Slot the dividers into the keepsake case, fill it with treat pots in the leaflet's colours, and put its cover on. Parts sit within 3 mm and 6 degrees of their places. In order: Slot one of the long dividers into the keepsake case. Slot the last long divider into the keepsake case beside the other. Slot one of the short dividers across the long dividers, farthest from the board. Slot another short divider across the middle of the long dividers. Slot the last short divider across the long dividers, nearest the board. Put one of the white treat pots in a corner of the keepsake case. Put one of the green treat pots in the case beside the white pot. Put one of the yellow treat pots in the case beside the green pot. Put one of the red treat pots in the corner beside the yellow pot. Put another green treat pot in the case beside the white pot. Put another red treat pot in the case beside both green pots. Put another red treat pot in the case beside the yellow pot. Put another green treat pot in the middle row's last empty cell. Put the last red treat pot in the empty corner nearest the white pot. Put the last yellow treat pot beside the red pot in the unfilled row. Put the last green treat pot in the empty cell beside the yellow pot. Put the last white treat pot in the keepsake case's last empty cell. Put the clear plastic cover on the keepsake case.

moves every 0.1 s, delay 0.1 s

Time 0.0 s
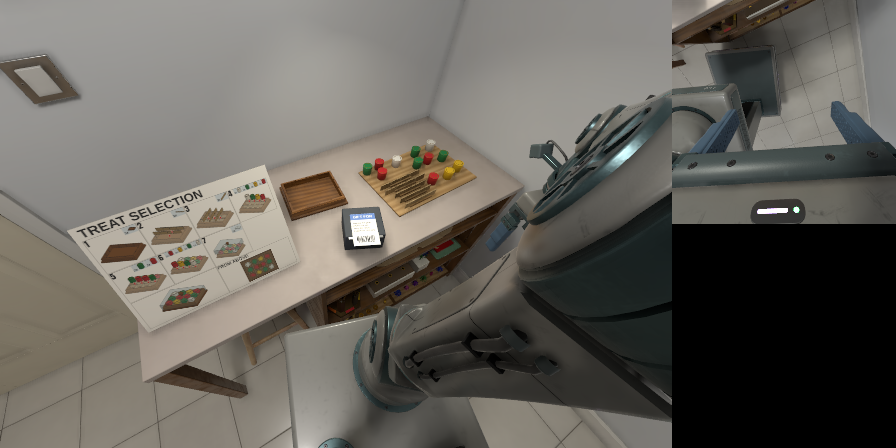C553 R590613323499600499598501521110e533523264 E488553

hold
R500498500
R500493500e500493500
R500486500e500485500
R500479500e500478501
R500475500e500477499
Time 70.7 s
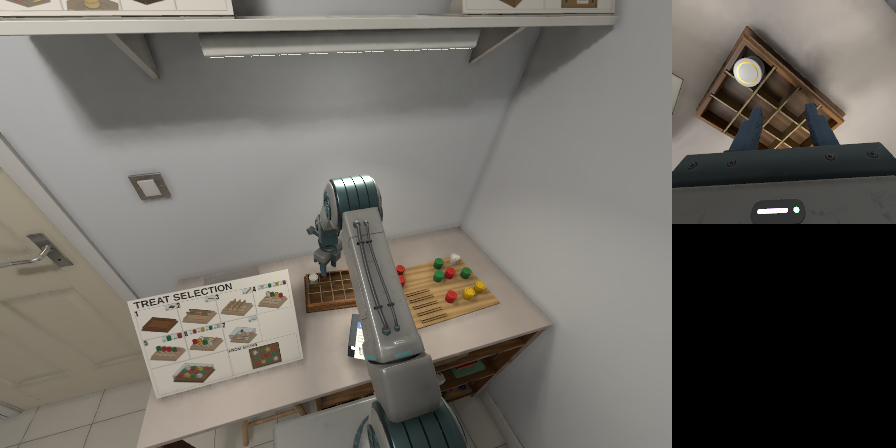C540 R496697416499600499560501580050e510576357 E486540

R560499507
R559499507
R559499506
R559499506501500499500
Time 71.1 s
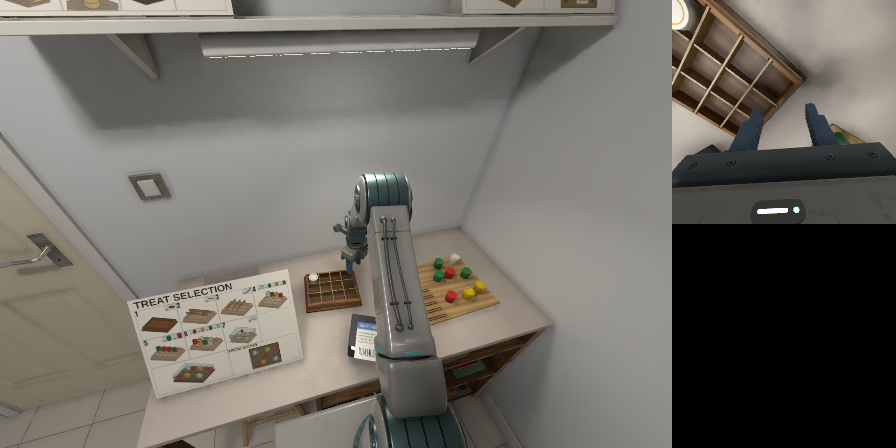C540 R520697419499600499560501580050e525575358 E486540

R558500506
R552502506
R543503505
R529506503
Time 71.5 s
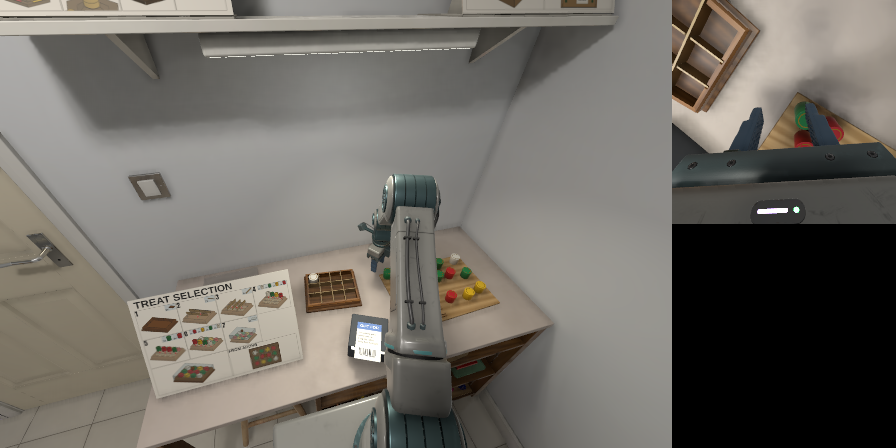C540 R543697421500600500560500580050e538577359 E486540

R517507502
R507506501
hold
hold
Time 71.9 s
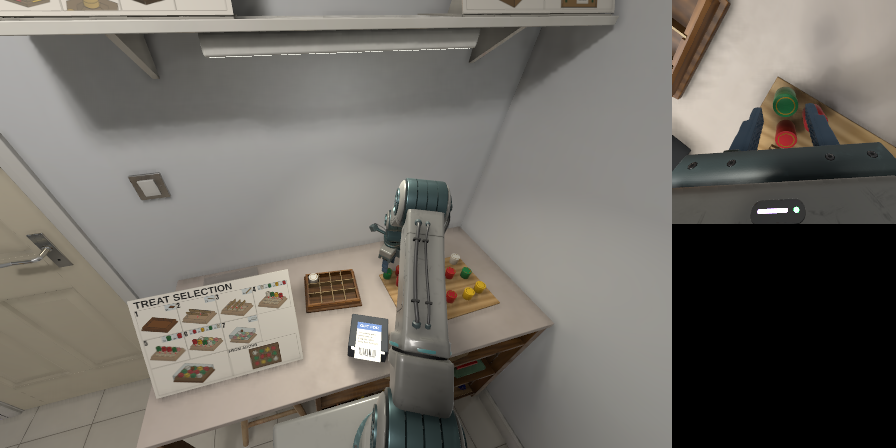C540 R552699422500600500560500580050e543580359 E486540

hold
R501505499
R503510499
R503516499
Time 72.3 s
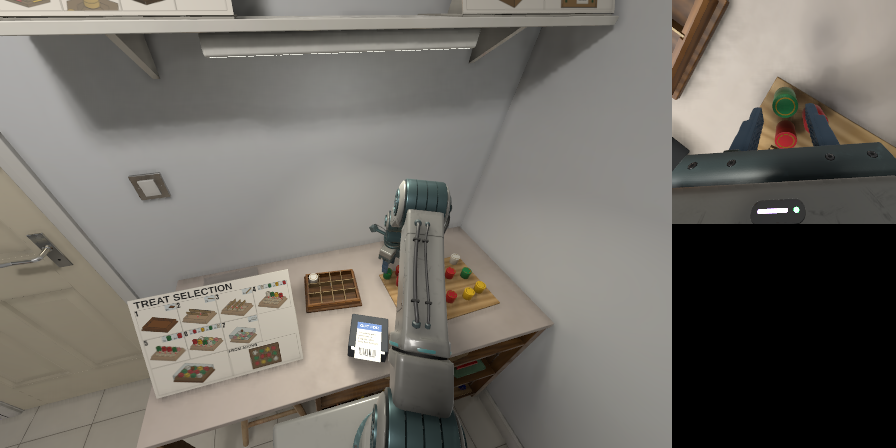C540 R552701422500600500560500580050e543580360 E486540

R502518500
R500517500
R500513499
R500506500
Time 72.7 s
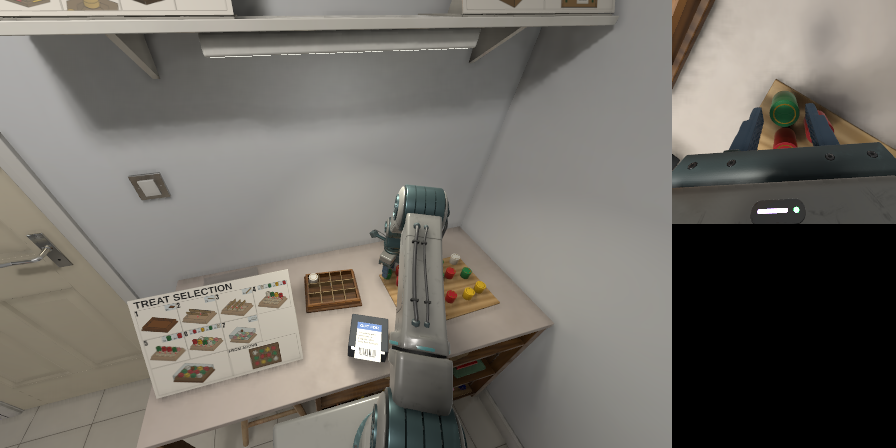C540 R552707422500600500560500580050e544585362 E486540

hold
hold
hold
R500500500500500500460
R500500500500500500460
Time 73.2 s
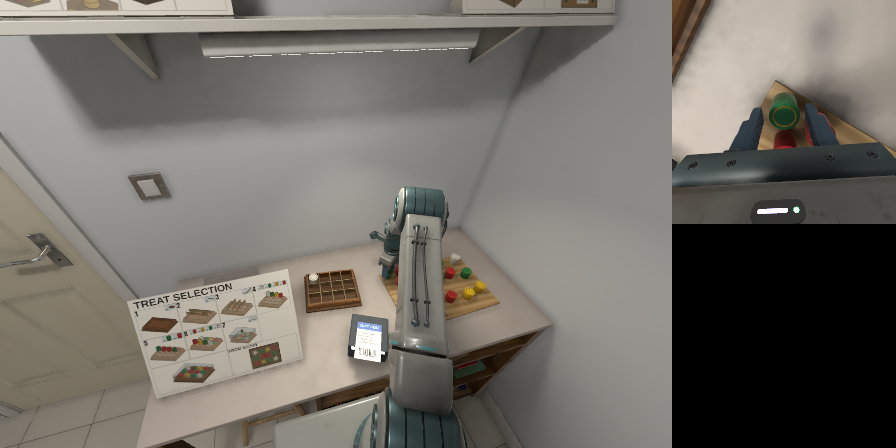C540 R552708422500600500560500580048e544586362 E486540

R500500500500500500460
R500500499500500500490
R500496499500500500490
R500489500500500500490
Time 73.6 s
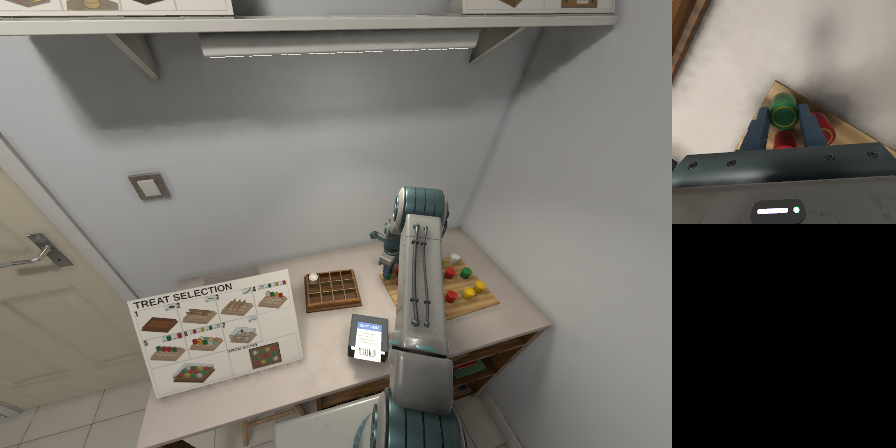C540 R552708422500600500560500580034e544586362 E486540

R499479500
R498470500e494480492
R490468499
R476473498
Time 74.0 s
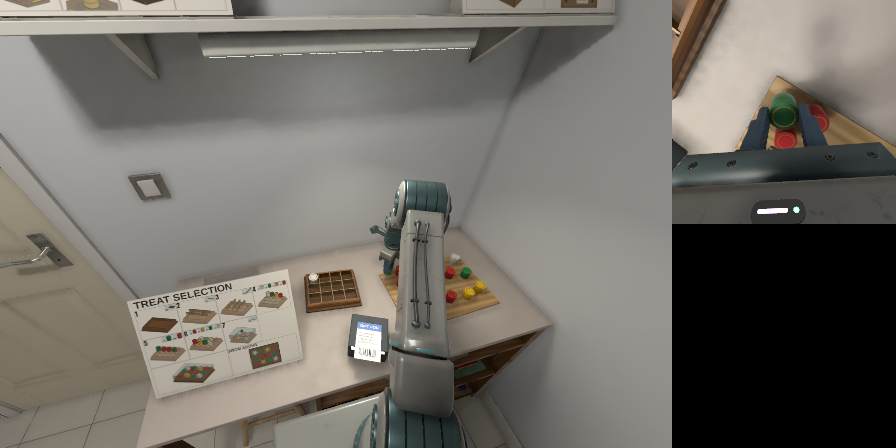C540 R552699422500600500560500580034e543580360 E486540

R461483497
R450491496
R445496494
R443498494
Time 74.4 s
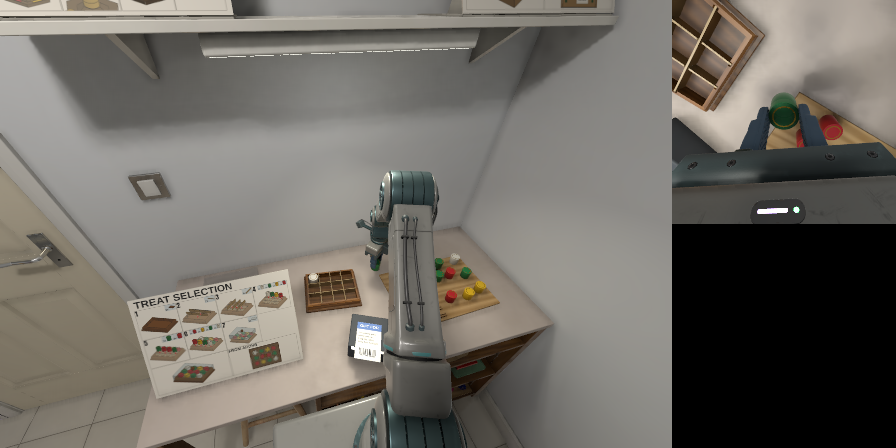C540 R533693420500600500560500580034e531573357 E486540

R443499494
R443500494
R444500494
R444500494
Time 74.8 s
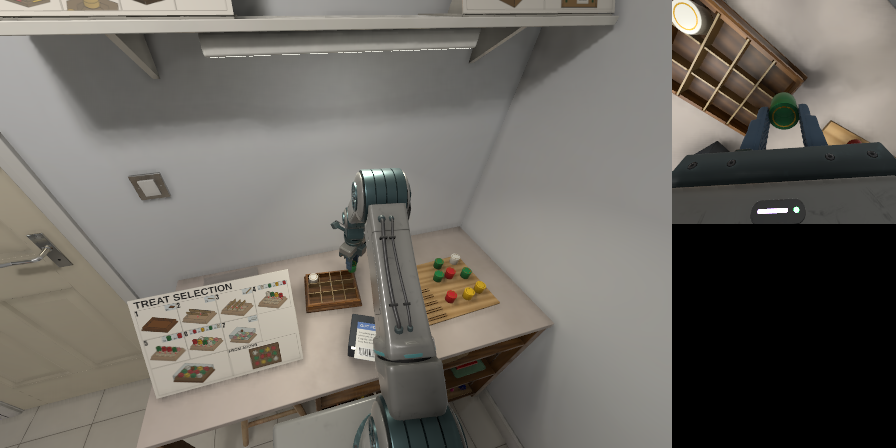C540 R513693418500600500560500580034e521572356 E486540

R448502495
R455504496
R466506497
R479507498
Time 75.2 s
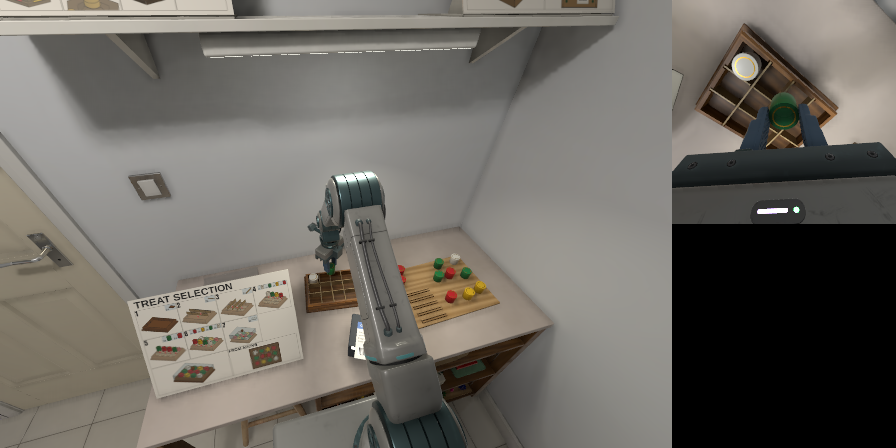C540 R493694416501600500560500580034e509573355 E486540

R490506499
R496503500
hold
hold
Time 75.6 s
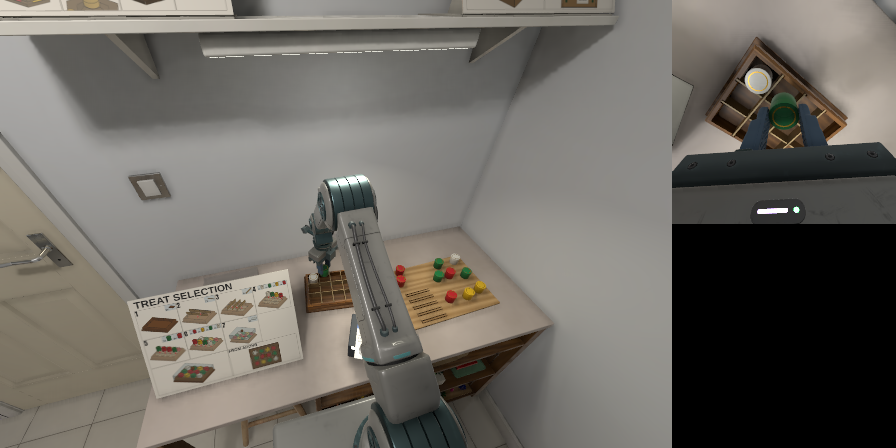C540 R489696416500600500560500580034e505575355 E486540

hold
R501505500
R500510500499500500500
R500516500
R500517500
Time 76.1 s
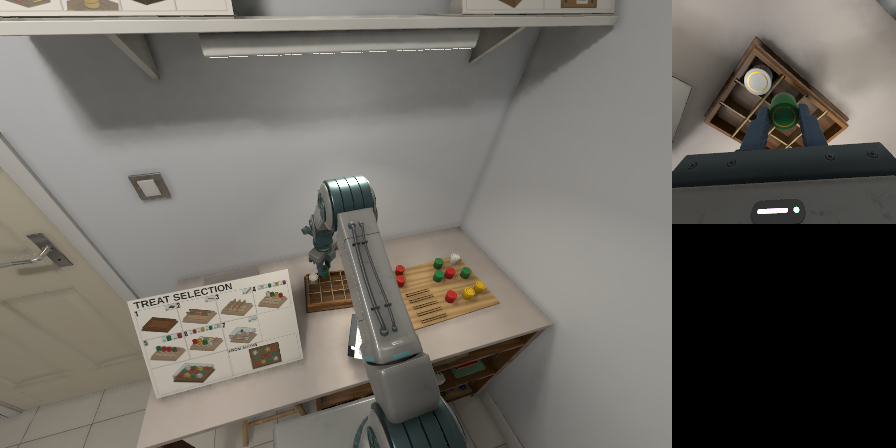C540 R489698416500600500560500580034e505577356 E486540

R500518499
R500517500
R500515500
R500511500
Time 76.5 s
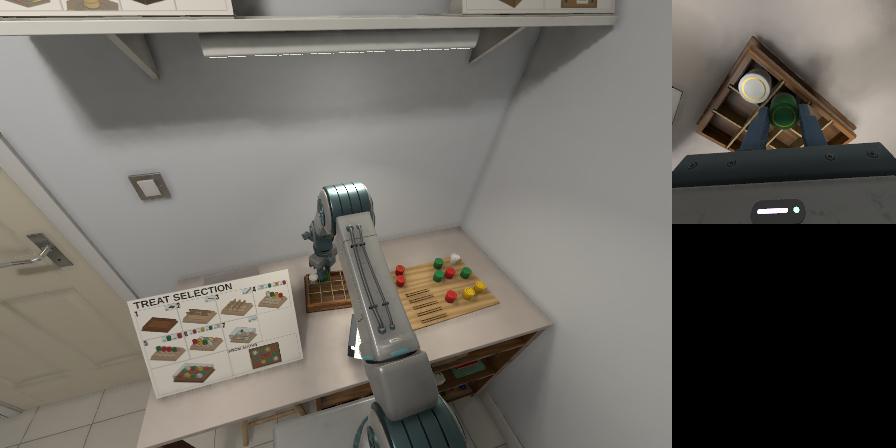C540 R489705416500600499560501580034e505582359 E486540

hold
hold
R500501500
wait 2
R500501500500500500516
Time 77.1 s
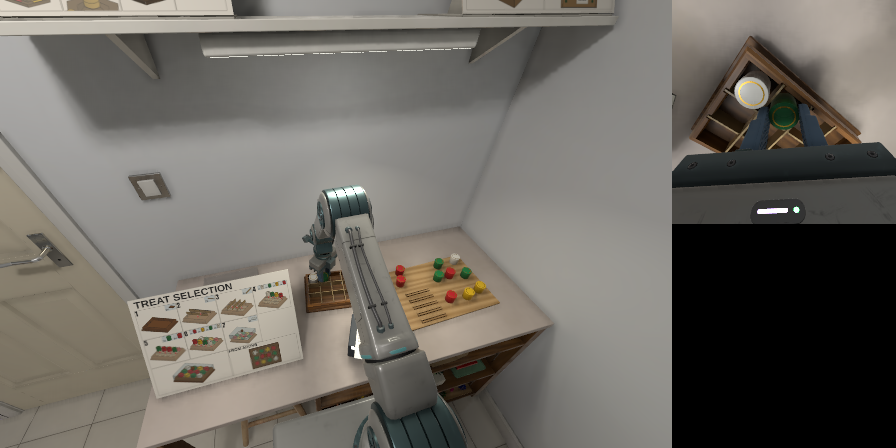C540 R489707416500600499560500580034e504583359 E486540

hold
hold
hold
R500495500
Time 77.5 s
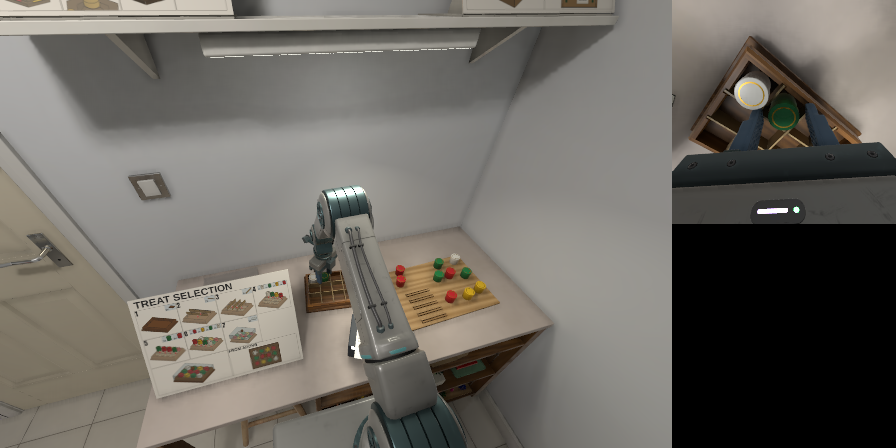C540 R489708416500600499560500580050e504584359 E486540

R500487500
R505480499
R514477498
R528480497
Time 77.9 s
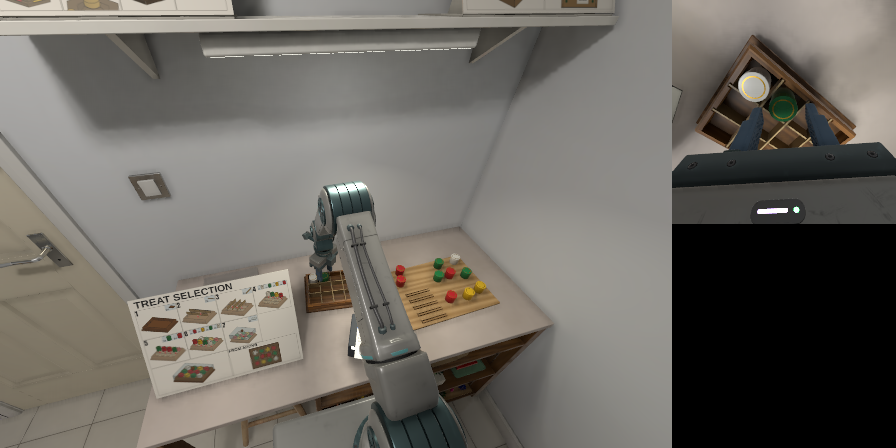C540 R490702415500600499560500580050e505580358 E486540

R543487495
R555494493
R559497492
R560498492
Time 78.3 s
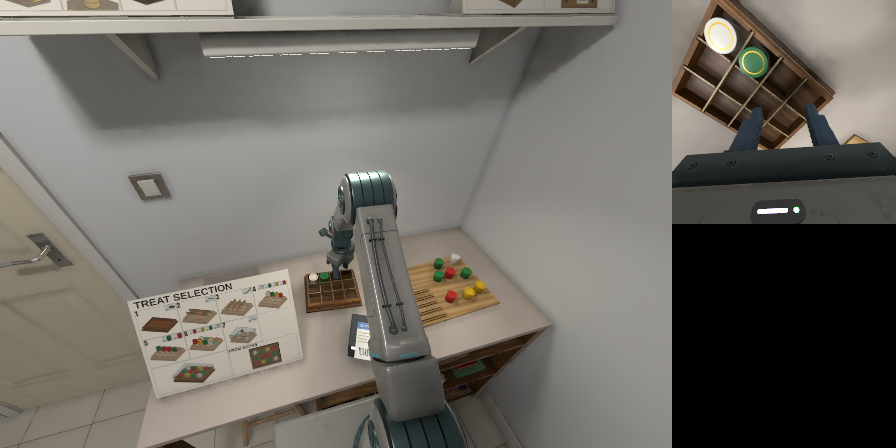C540 R508698413500600499560500580050e515573356 E486540

R560499492e533493498
R560500492
R559500493
R560500492
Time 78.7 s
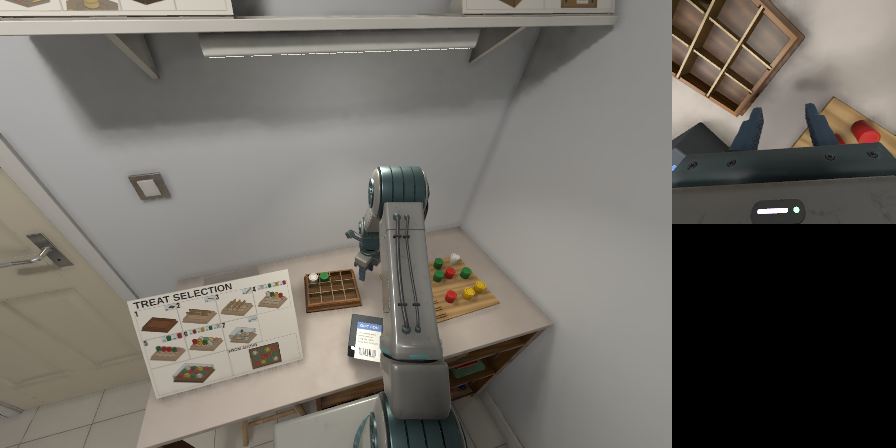C540 R532697410500600500560500580050e529570355 E486540

R560499493
R560499492
R560499492
R560500492
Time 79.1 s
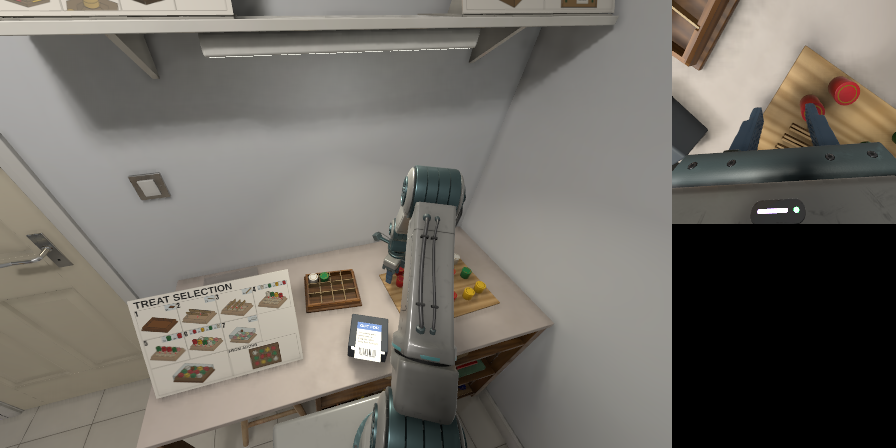C540 R559697407500600499560501580050e548570353 E486540

R560500493
R560500493
R560499493
R559499492
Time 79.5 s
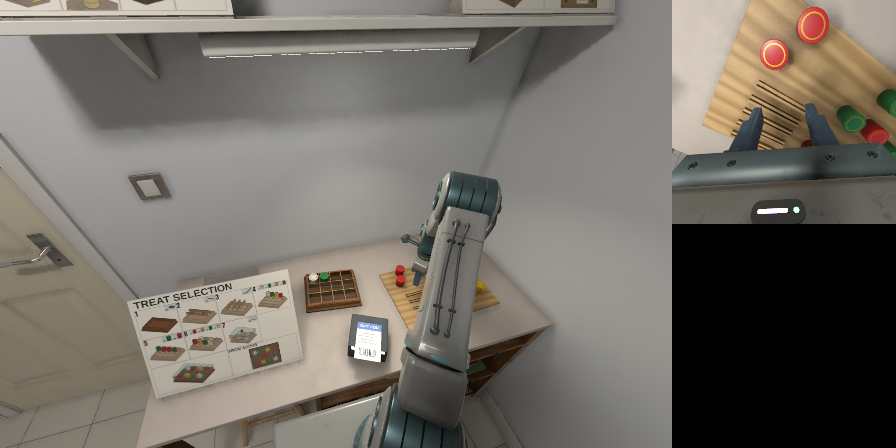C540 R583697404500600499560501580050e563572349 E486540

R559500492
R560500492
R560500492
R556501493
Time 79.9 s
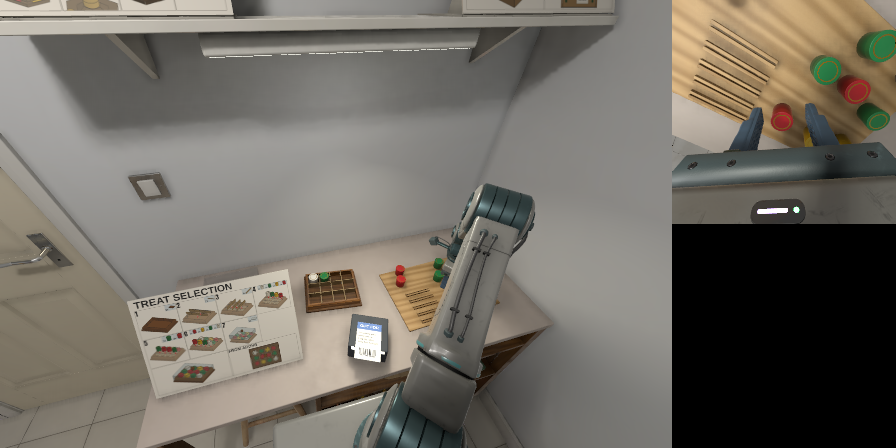C540 R604697401500600499560501580050e573576346 E486540

R549503494
R537505496
R523507497
R511507499
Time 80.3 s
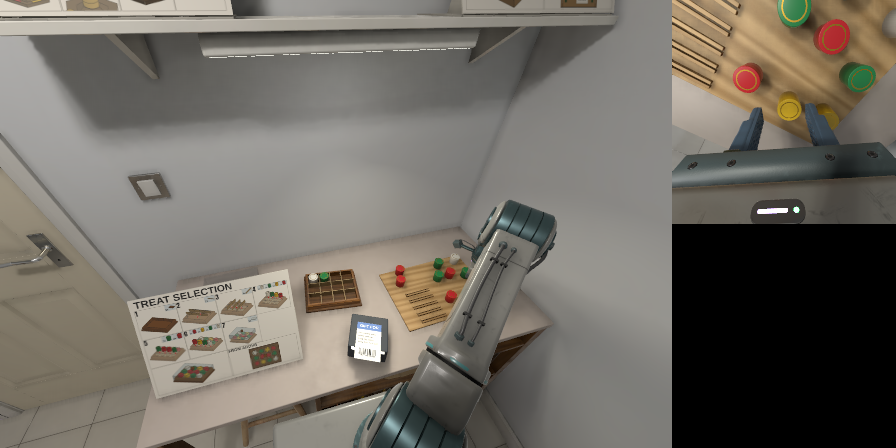C540 R623699399499600499560501580050e584584343 E486540

R504504499
R501501500
hold
hold
R501505499
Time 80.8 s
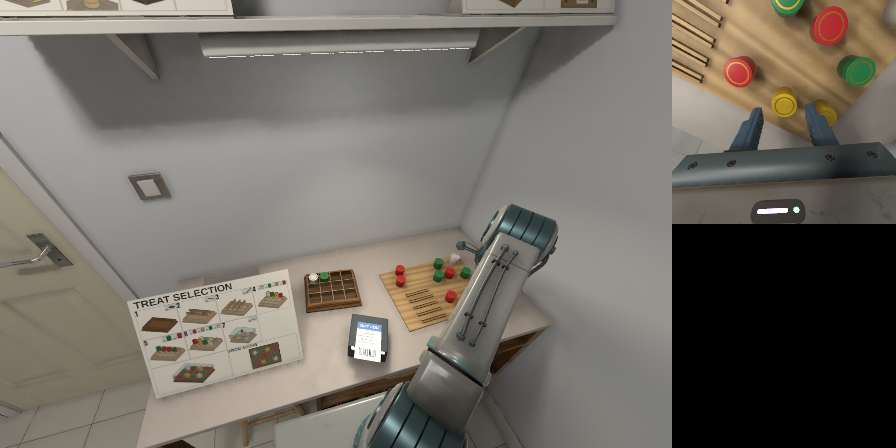C540 R624699398500600500560500580050e585585343 E486540

R502510498
R503516498
R502517500
R501516500
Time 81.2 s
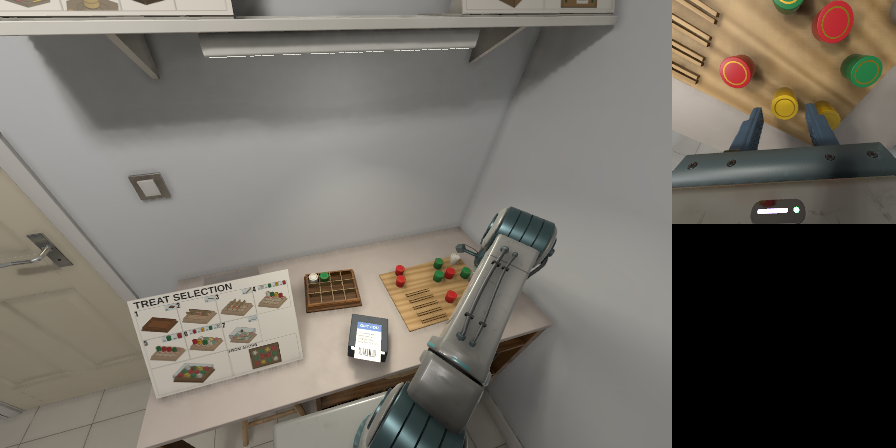C540 R625703398500600500560501580050e586588343 E486540

R500512500
hold
hold
hold
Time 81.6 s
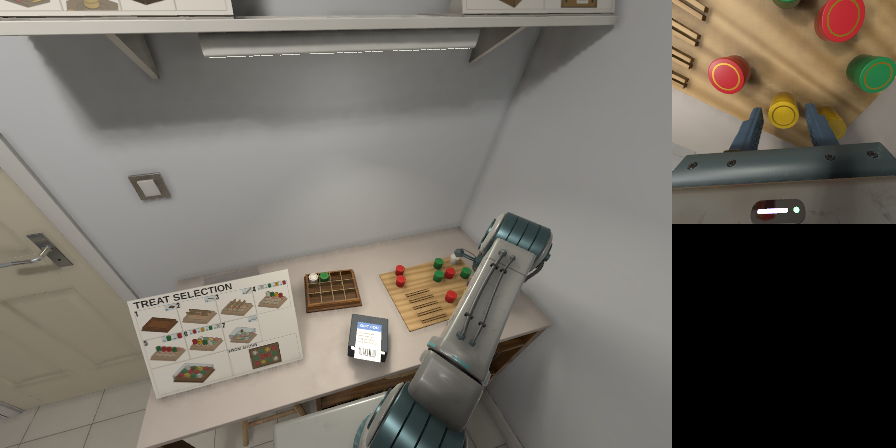C540 R625708398500600500560501580050e587591344 E486540

R500500500501500500460
R500500500500500500460
R500500500500500500466
hold
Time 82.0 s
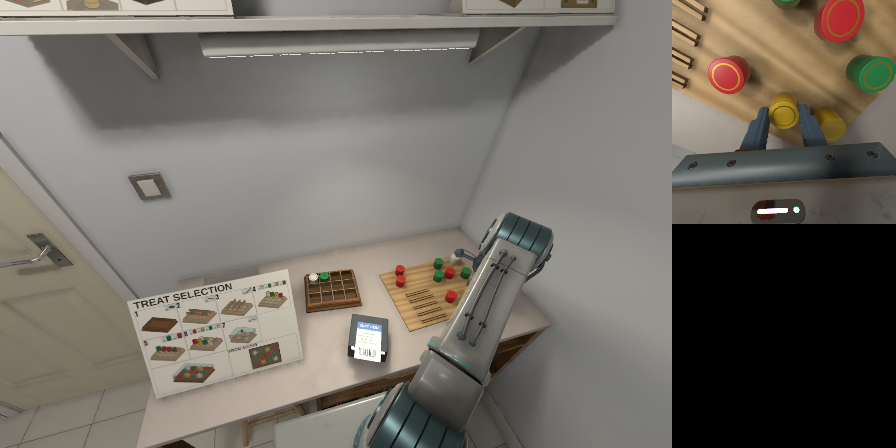C540 R625708398500600500560500580034e587591344 E486540

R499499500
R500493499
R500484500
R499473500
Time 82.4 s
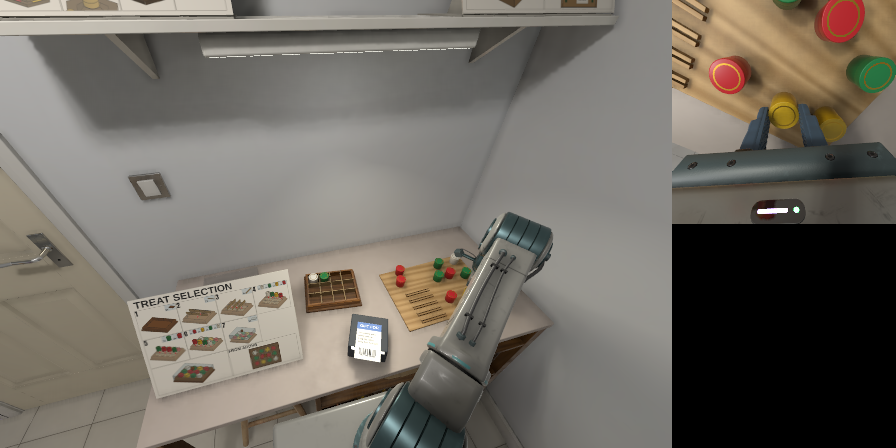C540 R625706398500600500560500580034e586589343 E486540

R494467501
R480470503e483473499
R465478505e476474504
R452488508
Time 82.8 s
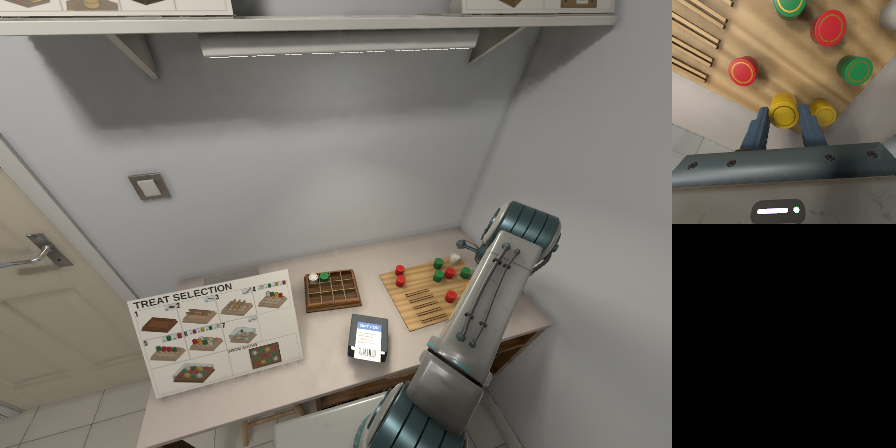C540 R622696398500600500560500580034e583582342 E486540

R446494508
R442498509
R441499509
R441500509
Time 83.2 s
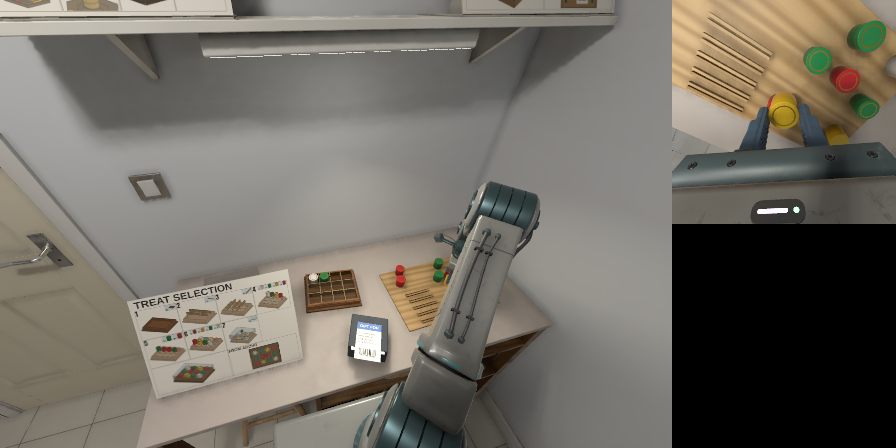C540 R601693402500600500560500580034e571573345 E486540

R442500509
R442500509
R442500509
R442500508
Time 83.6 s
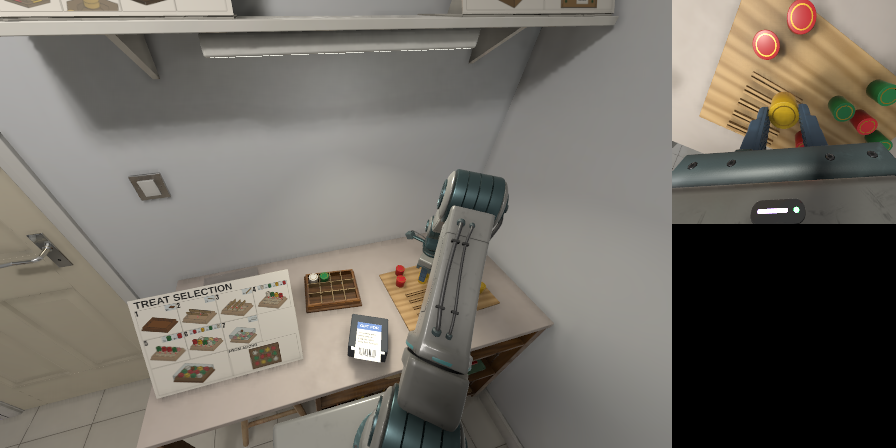C540 R578693405500600500560500580034e558569349 E486540

R442500509500500501500
R442499509
R442500509
R441500509
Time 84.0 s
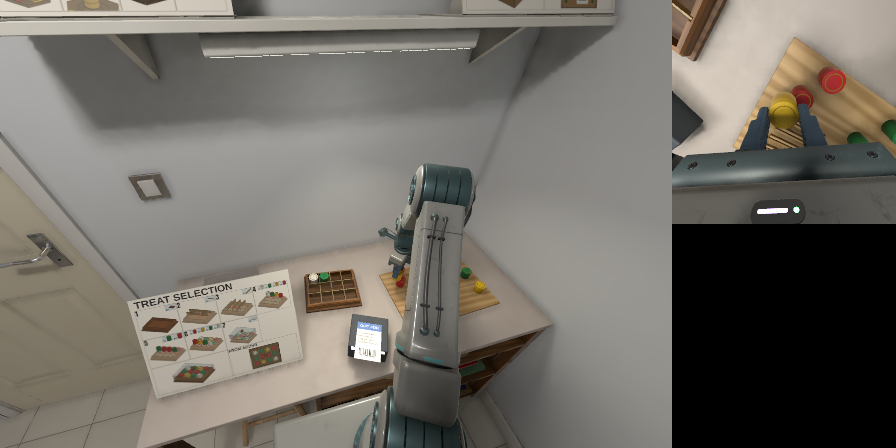C540 R551693409500600500560500580034e542568353 E486540

R441500509
R442500509
R442500509
R442500509
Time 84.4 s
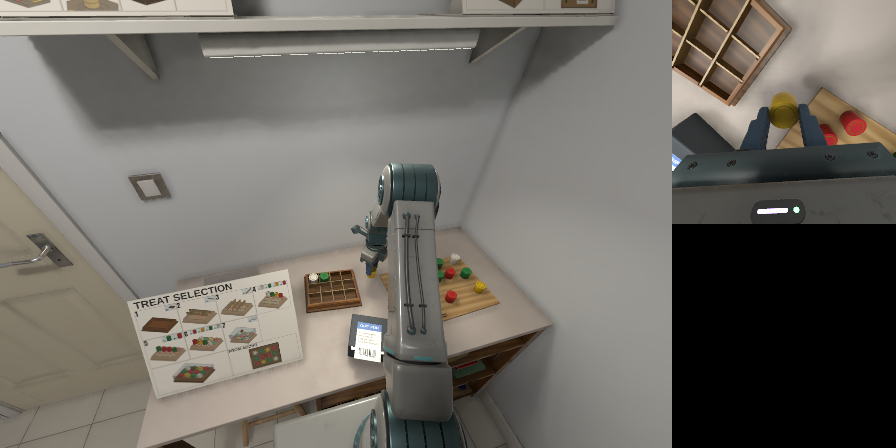C540 R531693412500600500560500580034e531568354 E486540

R443501508
R450502508
R458504507
R471506504
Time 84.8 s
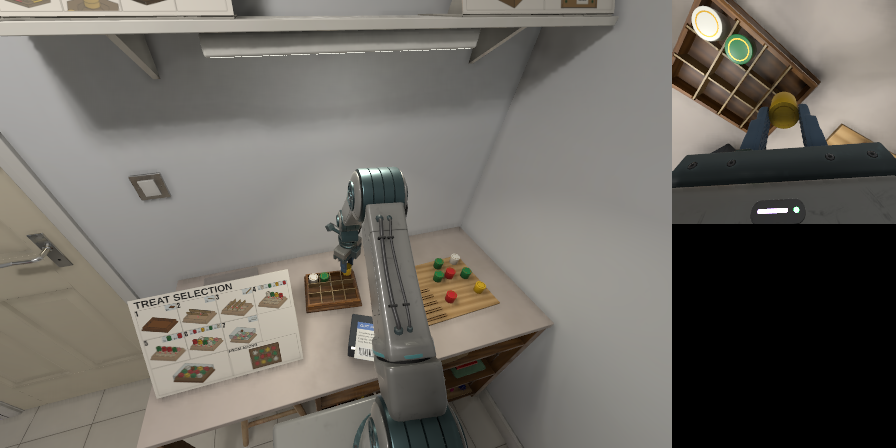C540 R508693416500600500560500580034e518571356 E486540

R483508502
R493506501
R498502501
hold
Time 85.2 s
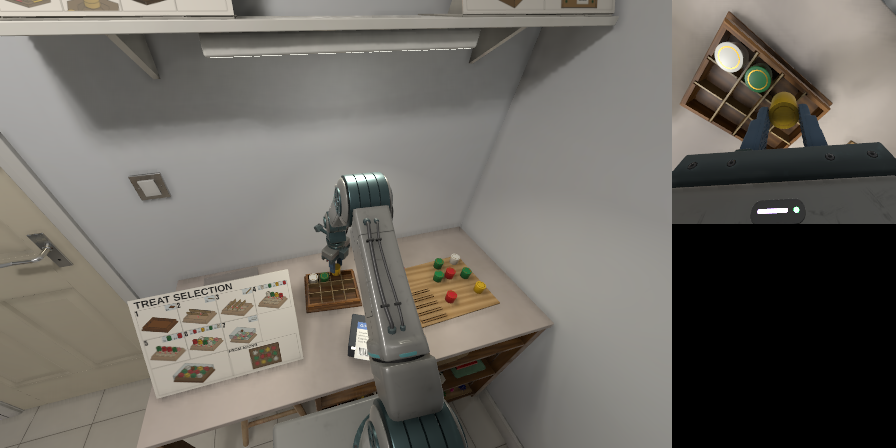C540 R500696417500600500560500580034e513575357 E486540

hold
hold
R500508500
R500515500499500500500
R500522500
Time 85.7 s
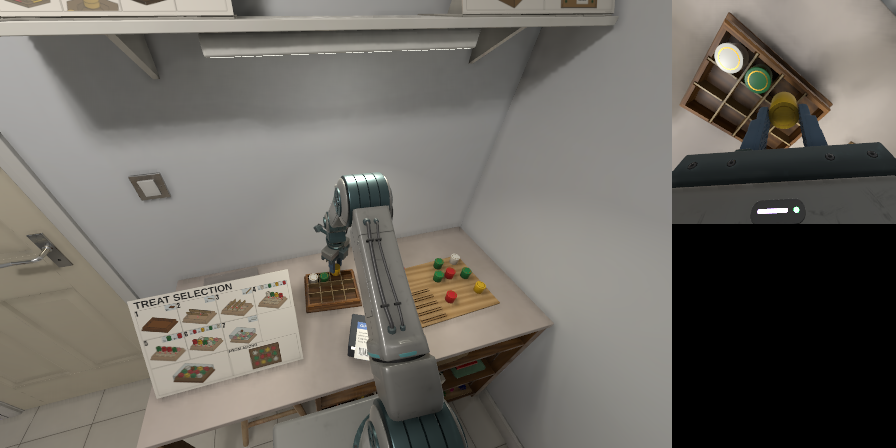C540 R500697417500600500560500580034e513575357 E486540

R500521501
R500519500
R500515500
R500509500
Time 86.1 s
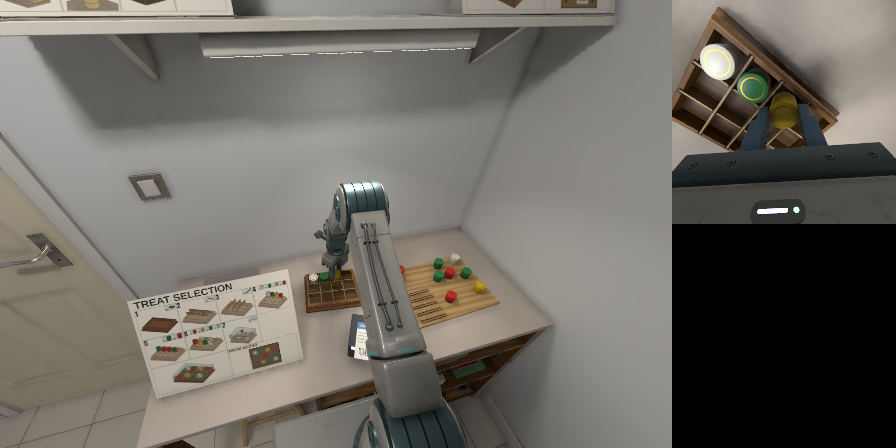C540 R500705417500600499560501580034e513581360 E486540

hold
R500501500
hold
hold
R500501499500500500516
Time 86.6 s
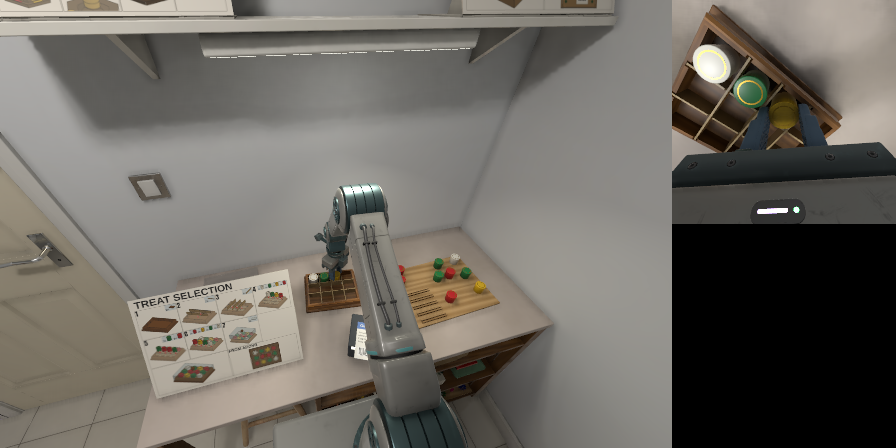C540 R500707417500600499560501580034e513583361 E486540

hold
hold
hold
R501495500
R501488501
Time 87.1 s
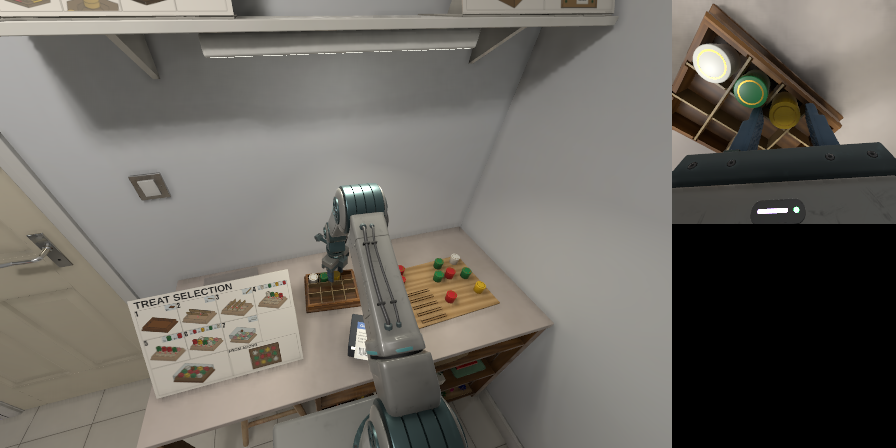C540 R500707417500600499560501580050e512583361 E486540

R505480500
R513477499
R528480498500502500500
R544486497500505500500
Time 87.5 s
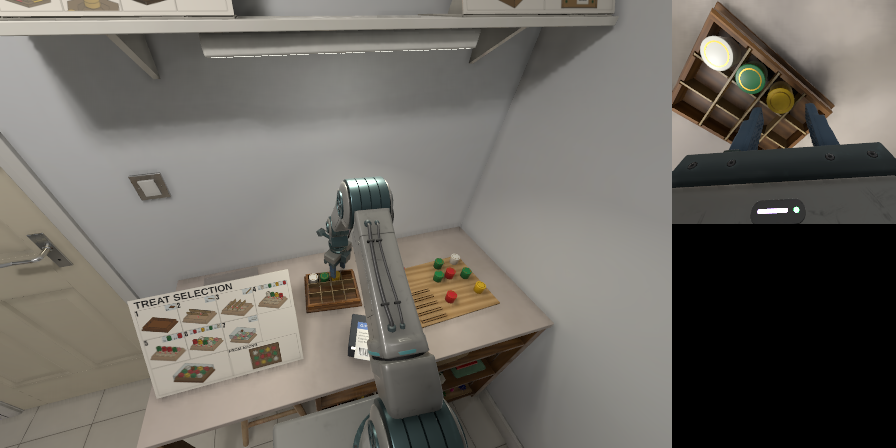C540 R503700417500600499560501580050e514578359 E486540

R555493496500507500500e527489497
R559497496500508500500
R560499496500508500500
R561499495500508500500
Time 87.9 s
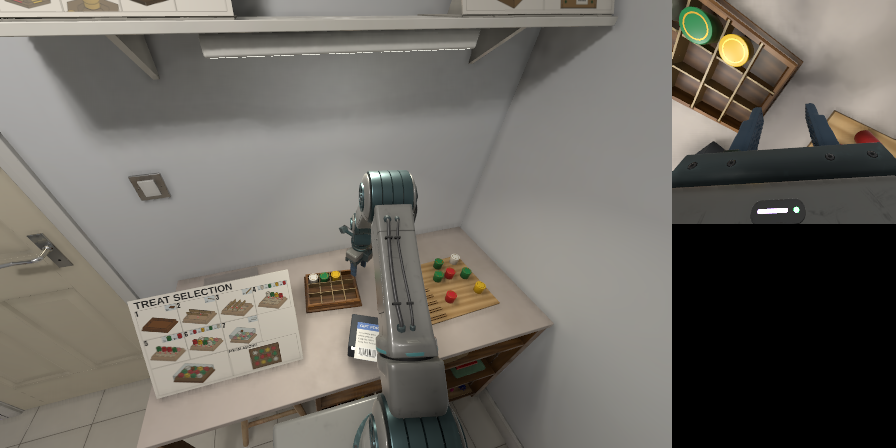C540 R525697416499600499567501574050e525573357 E486540

R561499496501508499500
R560499496501508499500
R556501496500508500500
R550503496500506500500
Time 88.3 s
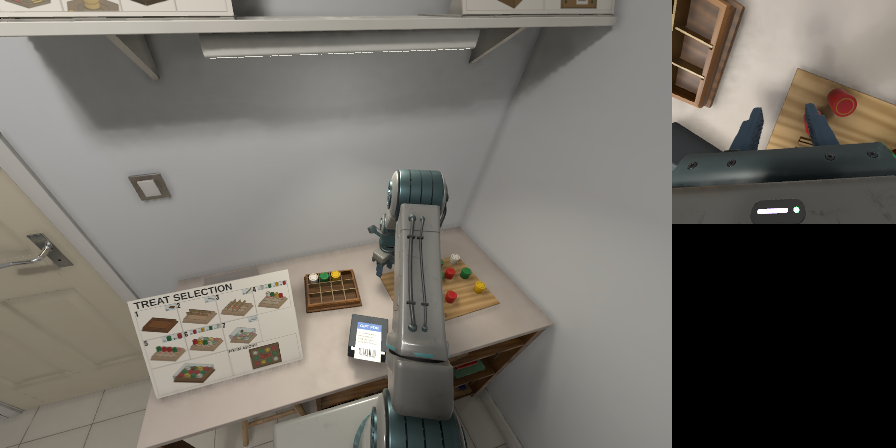C540 R552697414500600500576500565050e542573356 E486540

R538505497500504500500
R523507498
R512507499
hold
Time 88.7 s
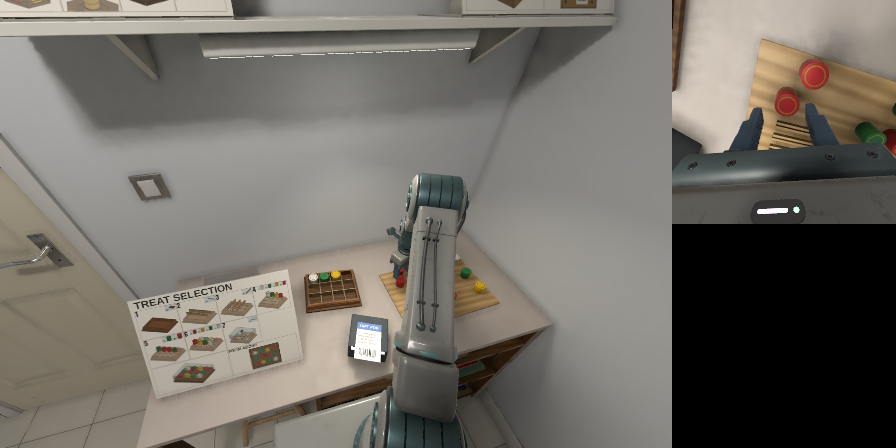C540 R563699413500600500578500562050e548575356 E486540

hold
hold
hold
hold
R501505499
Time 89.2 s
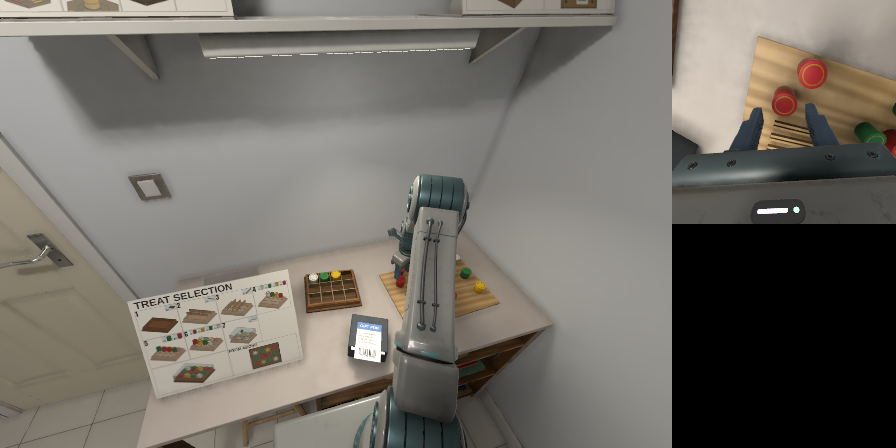C540 R563700413500600500578500562050e548575356 E486540

R501510499
R501516499
R501518500
R501517499
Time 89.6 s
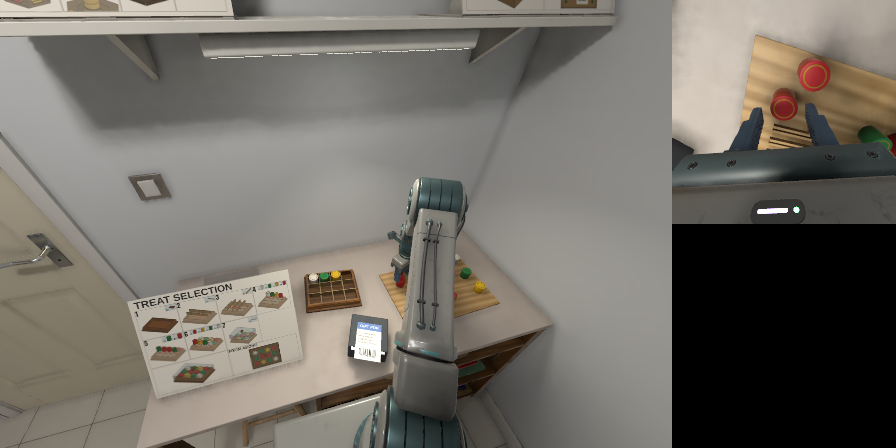C540 R564704412500600500578500562050e549578357 E486540

R500512500
hold
hold
R500500500
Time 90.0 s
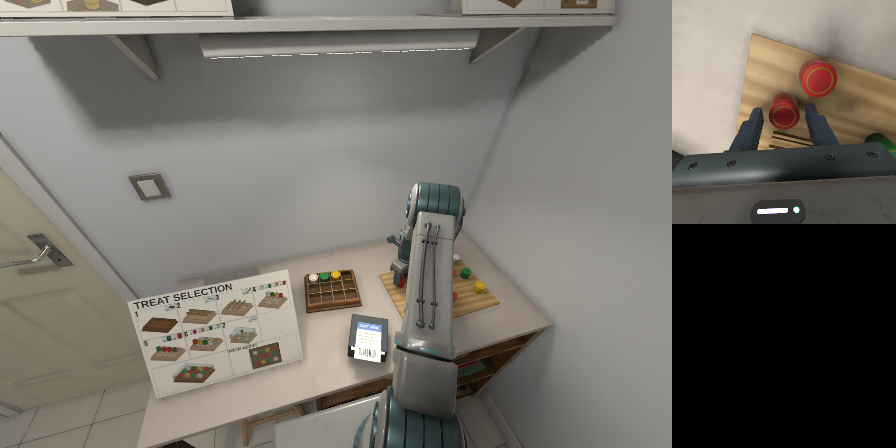C540 R564708412500600500578500562050e550581359 E486540

hold
hold
R500499500500500500460
R500499500500500500460
R500500500500500500460
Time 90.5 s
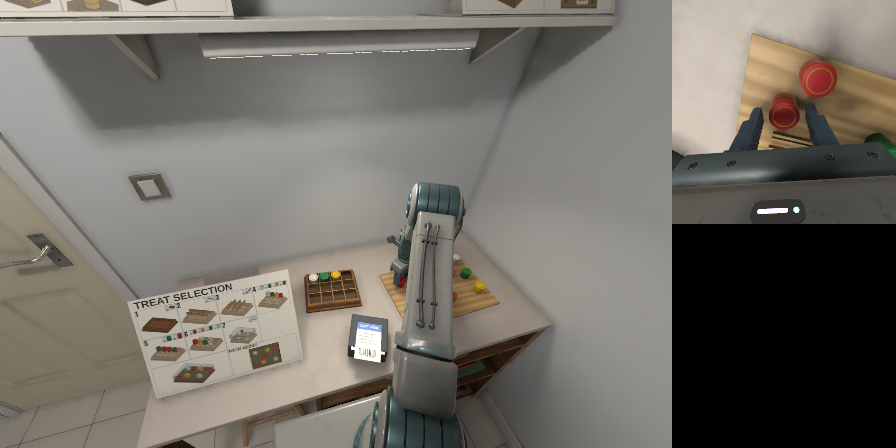C540 R564708412500600500578500562035e550581359 E486540

R500500499500500500490
R500496500500500500490
R500489500500500500490
R500479500
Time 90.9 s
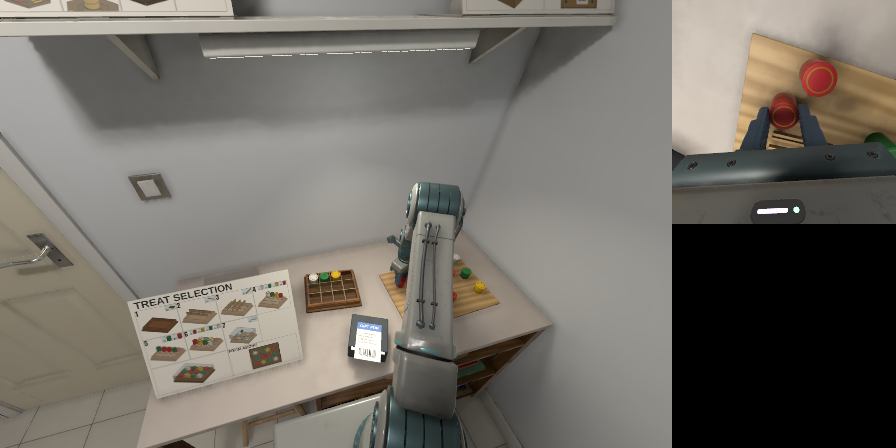C540 R564708412500600500578500562034e550581359 E486540

R498470500
R489468502
R475474503500498500500
R460483504500495500500
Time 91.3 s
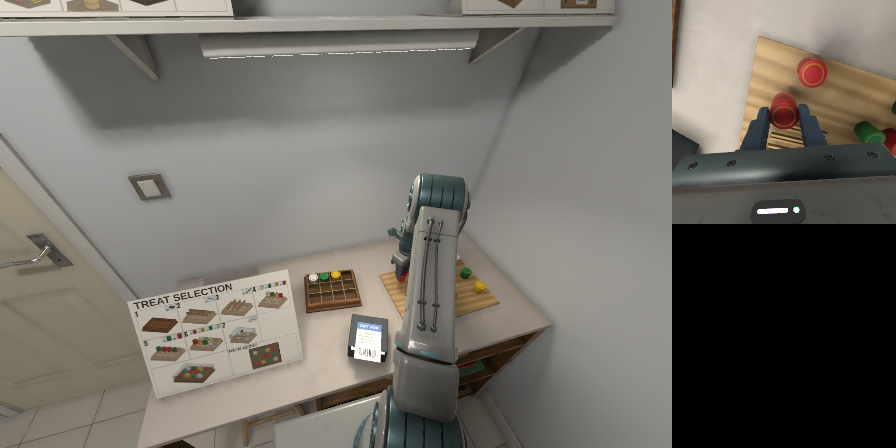C540 R562698413500600500578500562034e548574355 E486540

R450491506500492500500
R444496507499491500500
R442500507499491500500
R442500507500491500500
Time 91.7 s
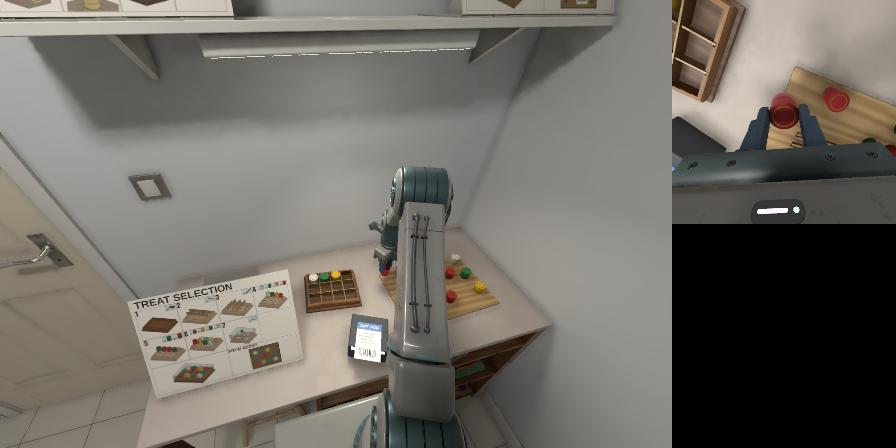C540 R541693415500600500571500570034e534570355 E486540

R443500507501490500500
R447501507500491501500
R454503506500493501500
R466506504500496500500
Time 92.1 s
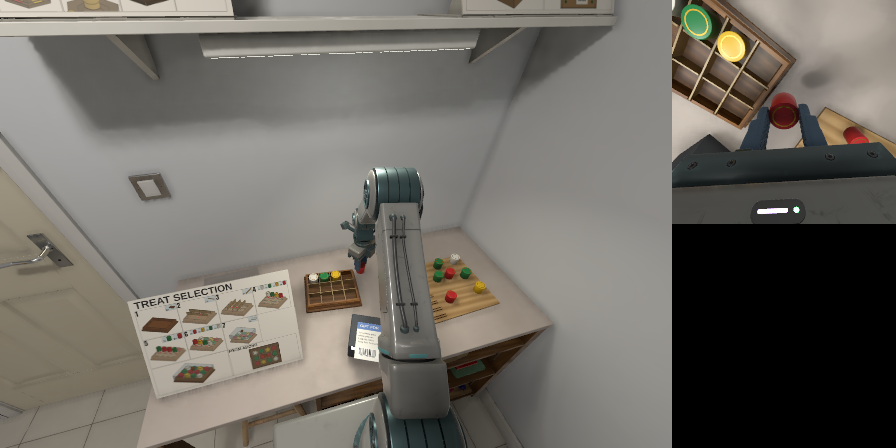C540 R521693418500600500562500578034e526571356 E486540

R478507502
R489507501
hold
hold
